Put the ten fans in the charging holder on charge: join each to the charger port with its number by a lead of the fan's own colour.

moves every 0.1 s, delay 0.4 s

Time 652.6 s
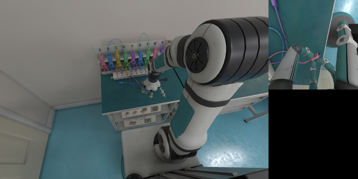C556 R529668357500600500435501424006t500489632i598468641m507510632r494509633l403469642e540531287 E490556

R456496480499516501500i498501501
R455502481499515501500
R455508481499514501500
R458514482500513501500
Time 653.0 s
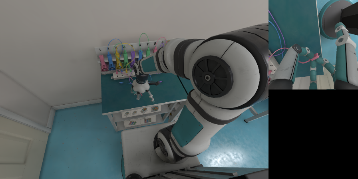C556 R510661348501600500419501442006t500489632i593470644m507510632r494509633l405469643e540530279 E490556

R462522484500512501500
R474533488
R489540494500498501500
R511537502500485501500
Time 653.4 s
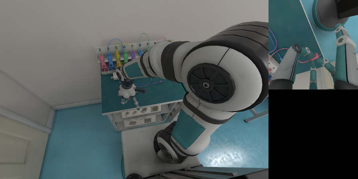C556 R490662340501600500407501462006t500489632i591470645m507510632r494509633l405469643e536531280 E490556

R530530510500473501500
R540519516500466501500
R542511518501464501500
R544507520502465500500
